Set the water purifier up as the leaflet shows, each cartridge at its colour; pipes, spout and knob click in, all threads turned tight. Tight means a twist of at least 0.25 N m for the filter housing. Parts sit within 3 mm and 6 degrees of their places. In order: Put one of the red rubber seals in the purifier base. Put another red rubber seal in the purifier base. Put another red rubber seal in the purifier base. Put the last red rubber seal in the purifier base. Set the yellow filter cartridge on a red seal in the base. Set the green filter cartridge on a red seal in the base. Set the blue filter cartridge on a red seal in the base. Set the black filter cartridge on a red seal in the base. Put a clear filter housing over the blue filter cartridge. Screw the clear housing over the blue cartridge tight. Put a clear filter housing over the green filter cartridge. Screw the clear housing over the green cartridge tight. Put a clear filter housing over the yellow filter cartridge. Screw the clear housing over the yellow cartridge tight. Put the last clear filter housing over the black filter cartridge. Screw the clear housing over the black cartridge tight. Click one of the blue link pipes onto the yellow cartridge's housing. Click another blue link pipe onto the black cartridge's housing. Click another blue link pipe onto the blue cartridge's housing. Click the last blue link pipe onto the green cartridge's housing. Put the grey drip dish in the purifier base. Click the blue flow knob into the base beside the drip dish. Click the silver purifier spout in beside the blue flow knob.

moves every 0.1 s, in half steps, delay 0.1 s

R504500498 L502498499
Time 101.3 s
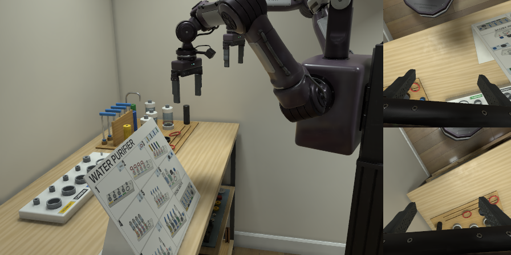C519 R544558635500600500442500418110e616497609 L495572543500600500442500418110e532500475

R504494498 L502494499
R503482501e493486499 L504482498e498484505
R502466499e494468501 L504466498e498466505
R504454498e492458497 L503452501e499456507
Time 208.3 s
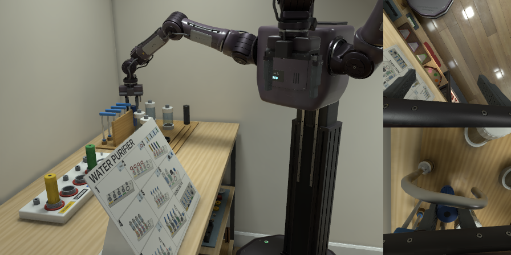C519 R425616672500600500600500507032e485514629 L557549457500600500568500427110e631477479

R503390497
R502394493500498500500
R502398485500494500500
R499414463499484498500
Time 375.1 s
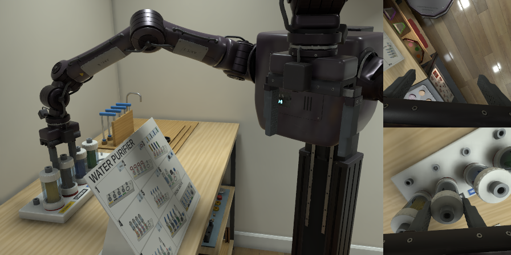C519 R399614504500600500565500576052e471513500 L542549377500600500568500427110e616478398

R499498502500608500500e497504505
R499498502500608500500e497504505
R499498502502602499510
R499498504502562499508
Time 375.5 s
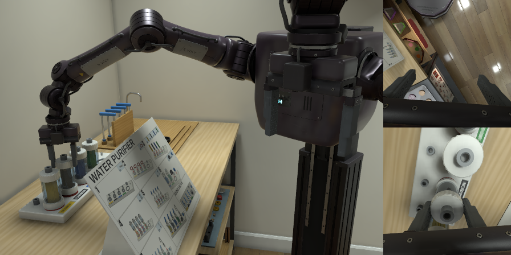C519 R399614504500600500600500492052e471512500 L542549377500600500568500427110e616478398

R501498504500522500500
hold
R502498501
hold
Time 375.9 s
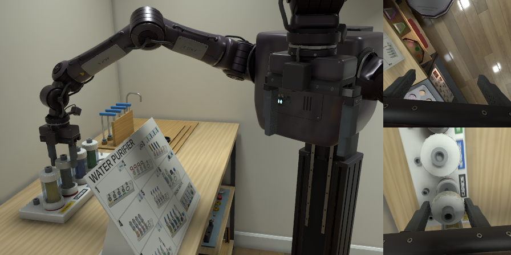C519 R399614505500600500596500473060e471512501 L542549377500600500568500427110e616478399

hold
hold
hold
R502498501500452500500
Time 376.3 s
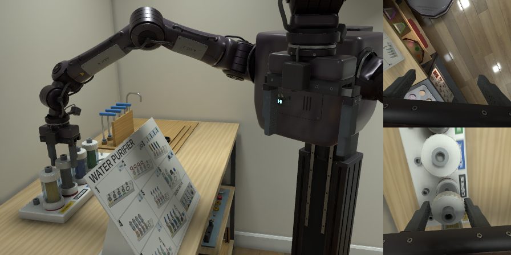C519 R399614505500600500597500474060e471512501 L542549377500600500568500427110e616478399

R502498501500406500500
R502498499500392500500
R504498499500392500500
R504496499498392501500
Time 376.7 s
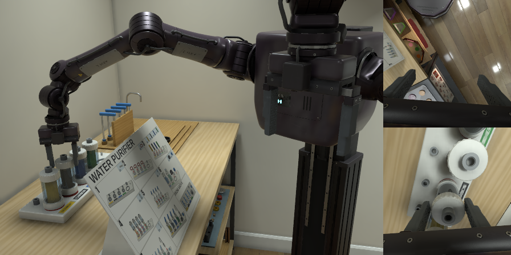C519 R398614505500600500596500529060e471516499 L542549377500600500568500427110e616478399

R504496499498392501500
R504498501500390500500
R504498501500392500500
R504498499500392500500
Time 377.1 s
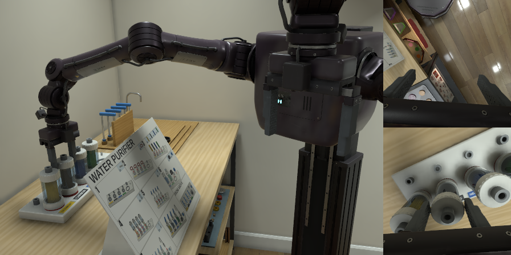C519 R399614505500600500533500595060e470523495 L542549377500600500568500427110e616478399

R504498499500392500500e498514499
R504498501498392501500e499502502
R502498501498392501500e497504505
R502498501500390500500e497504505
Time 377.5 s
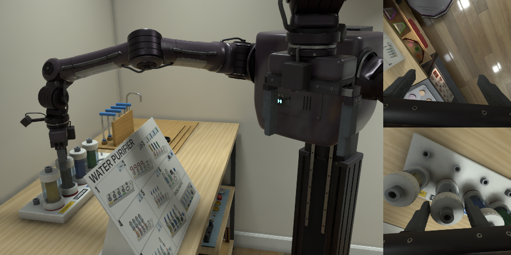C519 R399614505500600500462500592060e470525494 L542549377500600500568500427110e616477398

R504498501500390500500e497500505
R504496501500392500500e499502502
R504498499500390500500e499504502
R504498499500390500500e497502505
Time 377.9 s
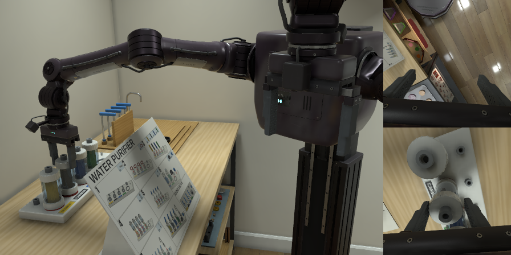C519 R399614505500600500403500524060e470525494 L542549377500600500568500427110e616478398

R504496501500392500500e497506503
R504498501500392500500e497506503
R504498501500390500500e495506506
R502498501498392501500e497504505
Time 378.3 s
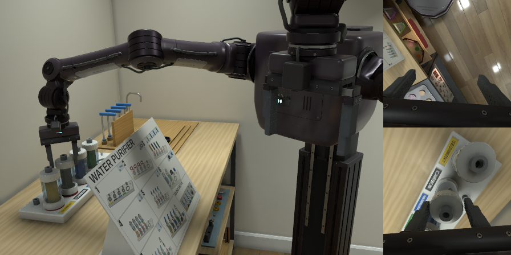C519 R399614505500600501412500453060e470525494 L542549377500600500568500427110e616477398

R502498499500392500500e497502505
R504498499500390500500e497502505
R504496499500390500500e497502505
R504498501500392500500e499504502
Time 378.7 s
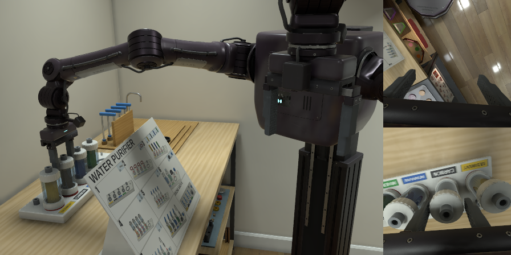C519 R398614505500600500476500403060e470525494 L542549377500600500568500427110e616477398

R504498501500398500500e499502502
R504498501500436500500
hold
hold
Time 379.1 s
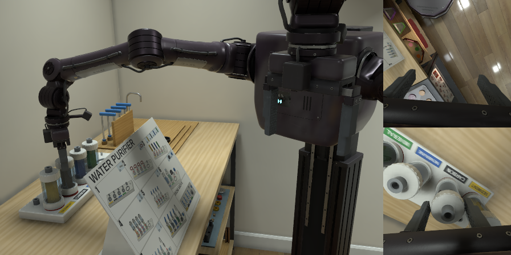C519 R398614505500600500543500410060e470525494 L542549377500600500568500427110e616477399

R504498501500500500460
R504498501500500500460
R504498501500500500460
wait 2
R501496502501502502460
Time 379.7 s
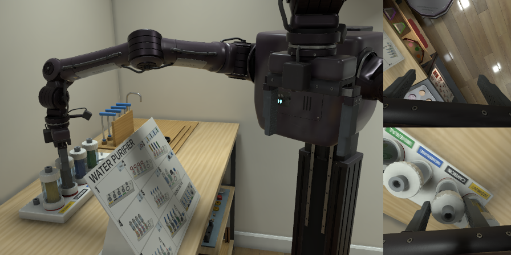C519 R399614505501600500544499410052e470525494 L542549377500600500568500427110e616478398

R501496502501500502490
R501496502501500502490
R501496502501500502490
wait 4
R501498502501546502500
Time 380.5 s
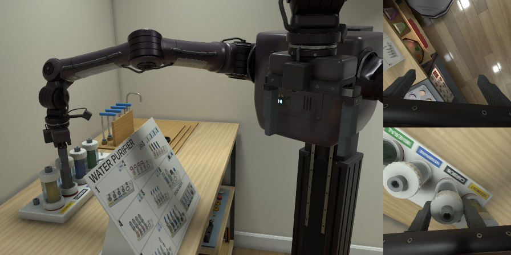C519 R399614505500600500544499410052e470525494 L542549377500600500568500427110e616478398

R501498502501594502500
R501498502501608502500e500474513
R501498502502610501500
R501498502502610499500
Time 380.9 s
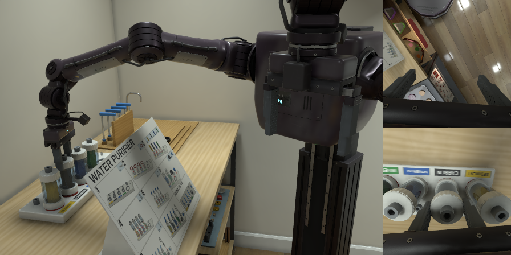C519 R399614505500600500470500405052e470519496 L542549377500600500568500427110e616477398

R501498502502608499500
R502498501502608499500
R502498501502610499500
R501498502502608499500e498496509
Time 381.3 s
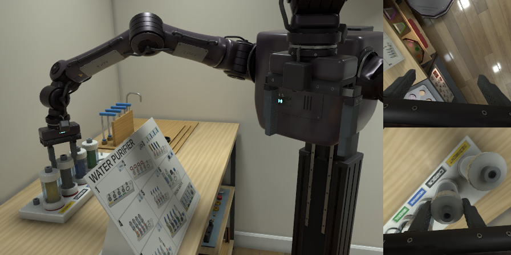C519 R399614505500600500414500449052e471516498 L542549377500600500568500427110e616477398

R500498500502608499500e497508503
R500498500502610499500e497508503
R500498500500610500500e495508504
R500498500500608500500e495508504
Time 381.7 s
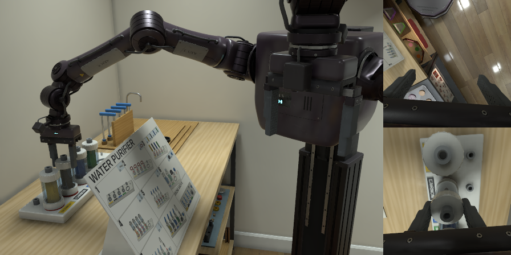C519 R399615505500600500408500540052e471514499 L542549377500600500568500427110e615478399

R500498500500608500500e495504506
R500498500500610500500e495506506
R498498501500610500500e495506506
R498498501500608500500e495506506
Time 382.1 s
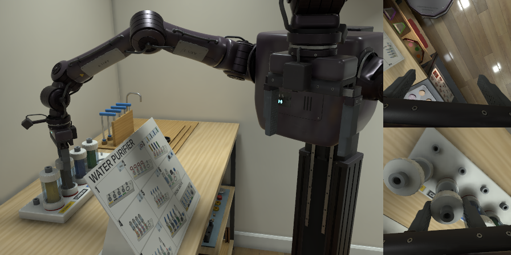C519 R399615505500600500468500595052e471514499 L542549377500600500568500427110e615478399

R498498501500608500500e495506506
R498498501500608500500e495508506
R498498501500610500500e495506506
R499498502500610500500e495506506
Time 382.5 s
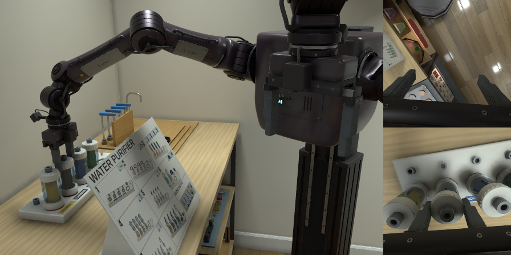C519 R399615505500600500549500587052e471514499 L542549377500600500568500427110e615478399

R499498502500608500500e495506506
R499498502500610500500e495506506
R499498502500610500500e496502507
R499498502500608500500
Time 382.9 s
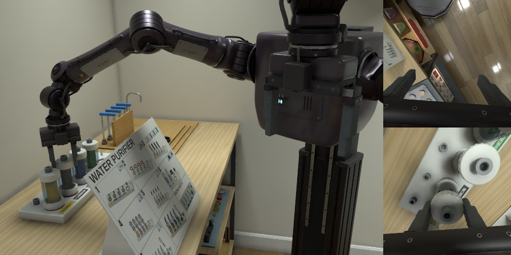C519 R399615504500600500597500523052e471514499 L542549377500600500568500427110e616477398

R499498502500602500510
R499498502500564500508
hold
hold
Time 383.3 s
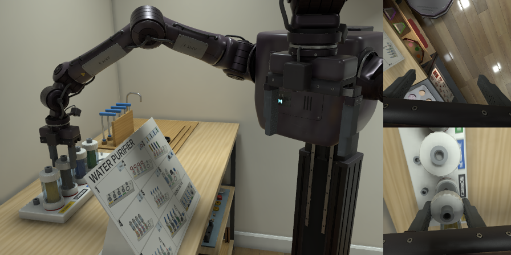C519 R399615504500600500597500474052e471511502 L542549377500600500568500427110e616477398

hold
hold
hold
R502498501
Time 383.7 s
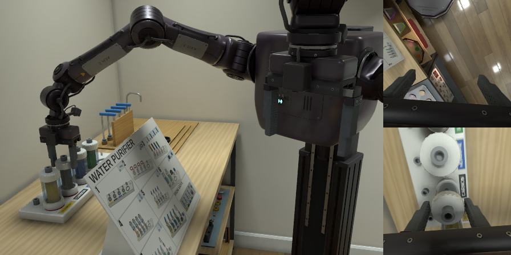C519 R398615505500600500597500474062e471511502 L542549377500600500568500427110e616477398

hold
hold
hold
hold
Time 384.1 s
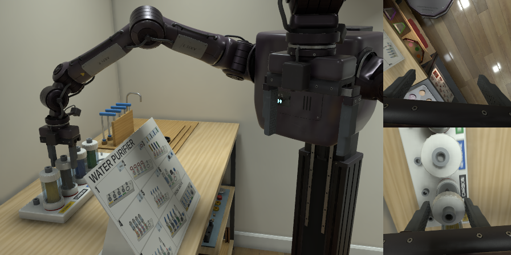C519 R399615505500600500597500474060e471511502 L542549377500600500568500427110e616477398

hold
R502498501500454500500
R502498501500408500500
R504498499500392500500
R504498499500392500500
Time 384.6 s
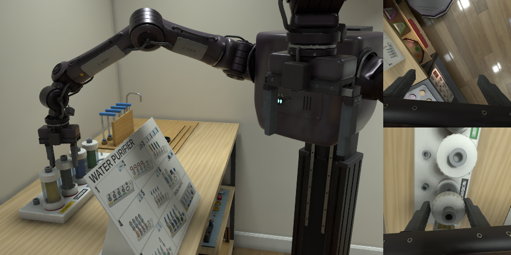C519 R398615505500600500598500519060e471515499 L542549377500600500568500427110e616477398

R504498501500392500500
R504498501498392501500
R504498501498392501500
R504498501500392500500
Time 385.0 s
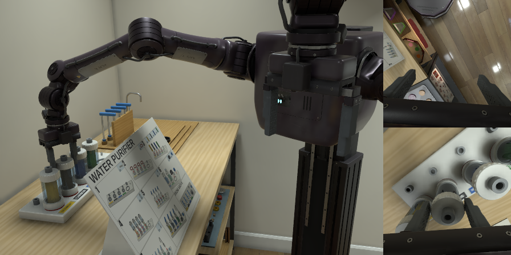C519 R399615505500600500560500580060e470519497 L542549377500600500568500427110e616477398

R502496499500392500500
R502498501500392500500
R504498501500392500500e498516499
R504498501500390500500e499504502
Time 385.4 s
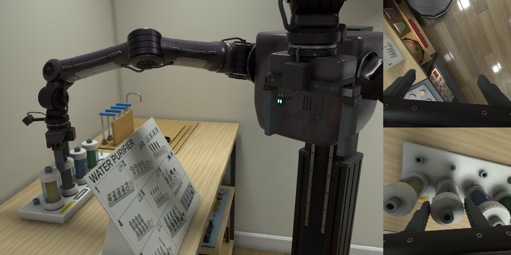C519 R399615505501600500471500596060e470526494 L542549377500600500568500427110e616477398

R504496499498390501500e499502502
R504498501498392501500e499502502
R504498501500392500500e497500505
R502498499500392500500e497504505
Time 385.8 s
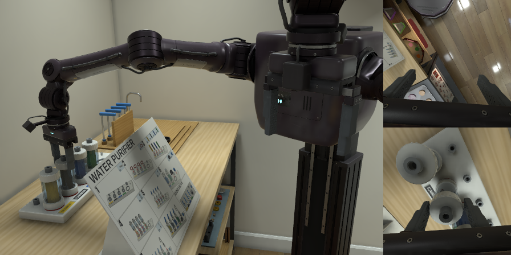C519 R399615505500600500410500543060e470525494 L542549377500600500568500427110e616477398

R502496499500390500500e497504505
R504498501500390500500e497508503
R504498501500390500500e499502502
R504498501500392500500e497500505
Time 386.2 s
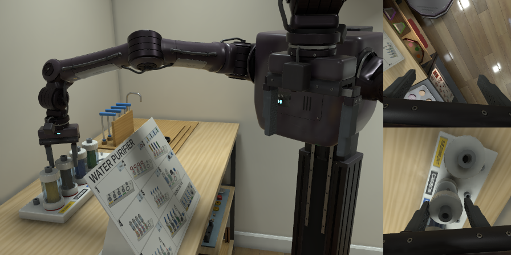C519 R398615505500600500408500462060e470525494 L542549377500600500568500427110e616478398

R504496501500392500500e497502505
R504498501500390500500e497508503
R504498499500390500500e497508503
R504498499500392500500e497500505
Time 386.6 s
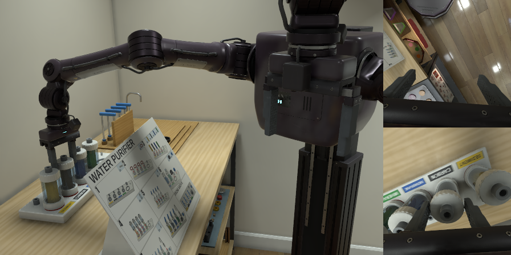C519 R399615505500600500466500406060e470526494 L542549377500600500568500427110e616477399

R504498501500392500500e497502505
R504498501500398500500
R504498499500436500500e497510503
hold
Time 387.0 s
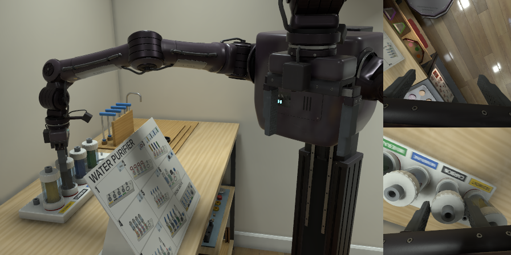C519 R399615505500600500536500407060e470526493 L542549377500600500568500427110e616478399

R502496501500498500500
R503496503500500500460
R504498501500500500460
R504498501500502500460
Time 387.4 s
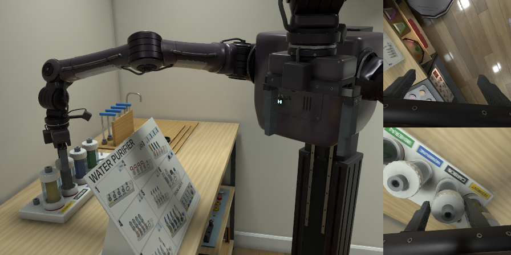C519 R398615505500600500544500410060e470526494 L542549377500600500568500427110e616478399

hold
R503498503501500502460
R502498501501500502490
R502498501500500500490
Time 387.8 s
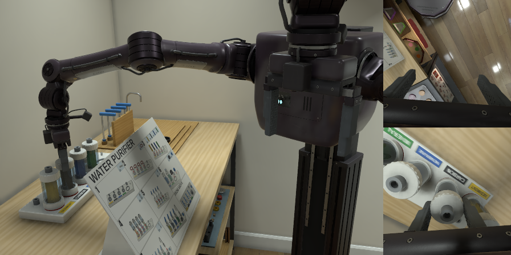C519 R399615504500600500544500410052e470526494 L542549377500600500568500427110e616478399

R503498503500500500490
hold
hold
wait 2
R503498503500542500500
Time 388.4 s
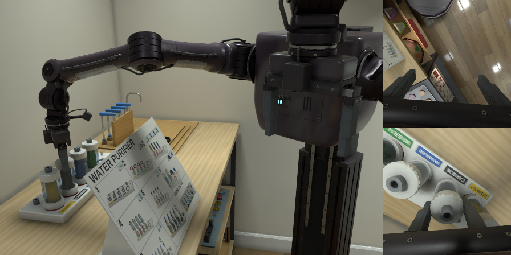C519 R399615504500600500544500410052e470526494 L542549377500600500568500427110e616478399

R503498503500584500500
R503498503500598500500
R502498501500598500500e500476513
R502498501500598500500
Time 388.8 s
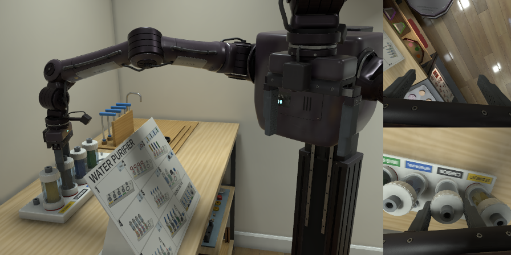C519 R399615505500600500496500400052e470523495 L542549377500600500568500427110e616478399

R502498501500598500500
R502498501502598499500
R502498501502598499500
R502498499500598500500
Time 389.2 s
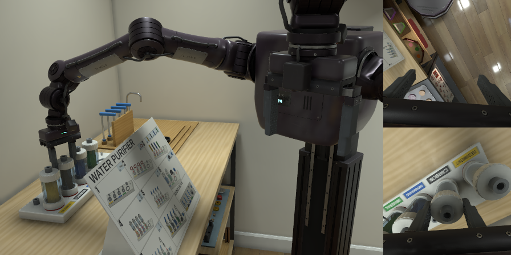C519 R399615505500600500423500437052e471517498 L542549377500600500568500427110e616477398

R502498499500598500500e499492511
R502498499500598500500e497504505
R500498500500598500500e497508503
R500498500500598500500e495504506
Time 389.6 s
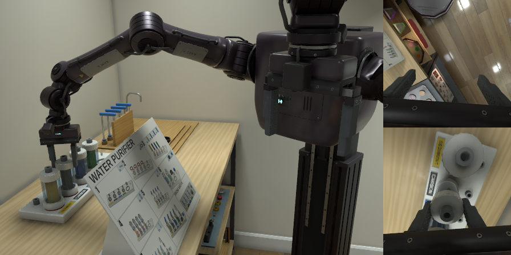C519 R399615505500600500400500498052e471515499 L542549377500600500568500427110e615478399

R500498500500598500500e495504506
R499498498500598500500e495508504
R498498499500594500500e495506506
R498498499500582500500e495506506
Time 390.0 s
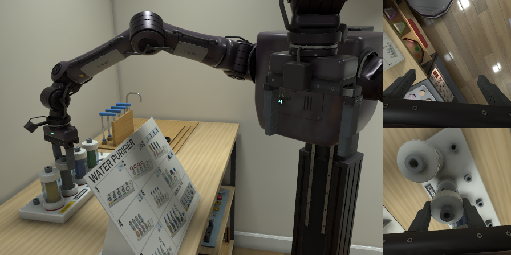C519 R399615505500600500425500567052e471515499 L542549377500600500568500427110e615478398

R498498501500568500500
R498498501500556500500e497508503
R498498501501544502500
R496498501501534502500
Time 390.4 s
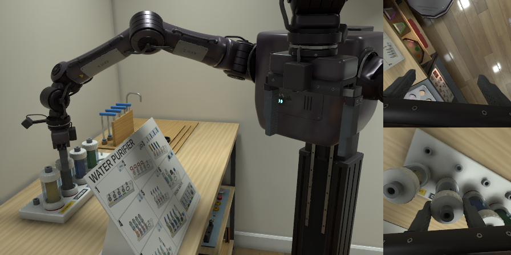C519 R399615505501600500474500597052e471515499 L542549377500600500568500427110e615478398

R496498501501526502500
R496498501501518502500
hold
hold
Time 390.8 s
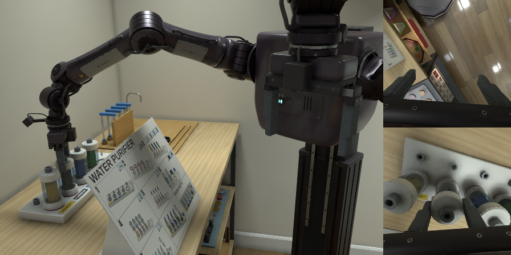C519 R399615505501600500487500599053e471514500 L542549377500600500568500427110e615478398

R502498501500500500500
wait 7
R502498501500500500513
hold
hold
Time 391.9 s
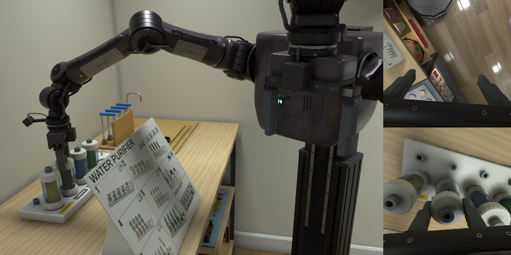C519 R399615505501600500488500599052e471514500 L542549377500600500568500427110e616478398

hold
hold
R504482499501502502500
R502460499
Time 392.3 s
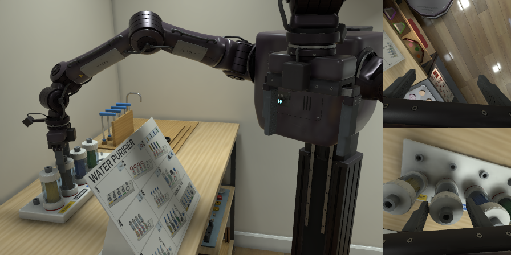C519 R399615505501600500489500599065e471513500 L542549377500600500568500427110e616478398

R501438504
R504422513498502501500
R506426542499504502500
R508444575499506504487
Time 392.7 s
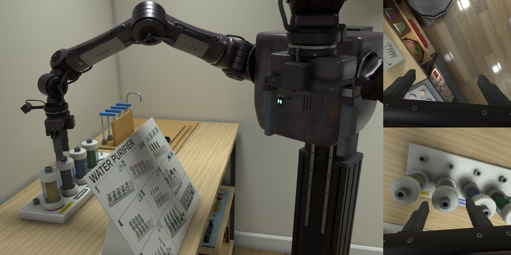C519 R399603506500600500490500599065e473507501 L542549377500600500568500427110e616478398

R507464598499508504500
R507478606499508504476
R508488610501508504500
R509492612502510506474
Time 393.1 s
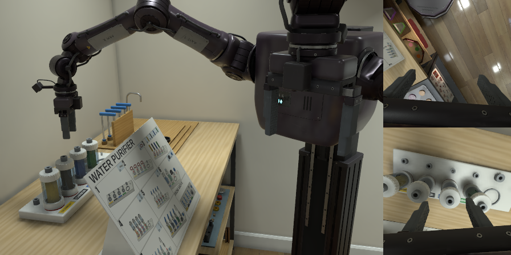C519 R400594529496600499496500600051e474501509 L542549377500600500568500427110e616478398

R508492608500510506500
R510494608500508506500
R510494610502508506500
R509494612502510506500
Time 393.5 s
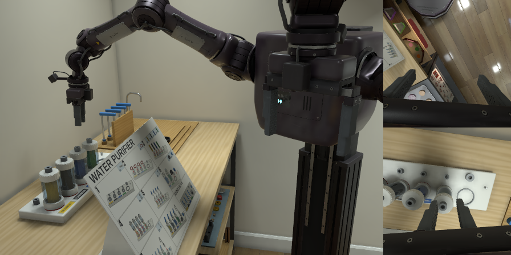C519 R401593553492600500503500600033e472501520 L542549377500600500568500427110e616478398

R508494610500510506500
R508496610500508506500
R508496610502508506500
R508496610502510506500
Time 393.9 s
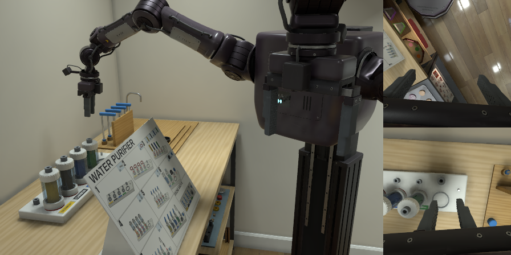C519 R402593578488599501510501600033e471504535 L542549377500600500568500427110e616478398

R508498610502510506500
R510502610502508506500
R510506610502508508500
R508510610502510508500
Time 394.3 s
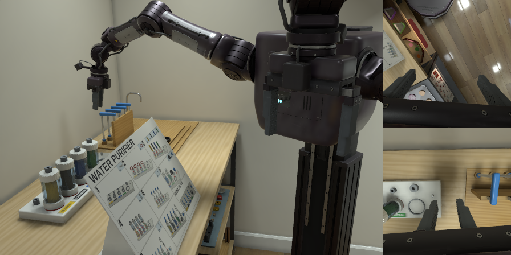C519 R404593603484599502517500599033e474510554 L542549377500600500568500427110e615478398

R509516598502508506500
R508526581501506504500
R506528555501506504500
R504526526
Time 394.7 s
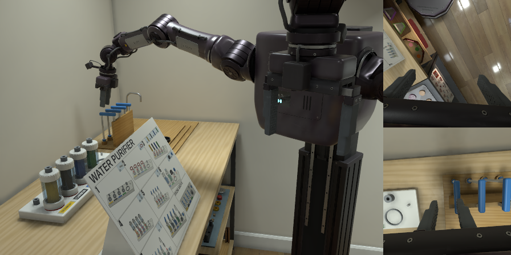C519 R405597621481598504522500598033e478519567 L542549377500600500568500427110e615478398

R502516508
hold
hold
hold
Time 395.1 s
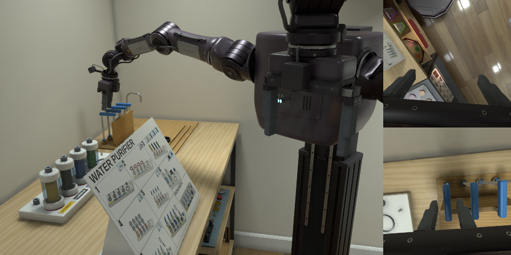C519 R405602625480598505523500597033e479524571 L542549377500600500568500427110e615478398

R504500501
R502510499
R500522500500502500500
R500532500
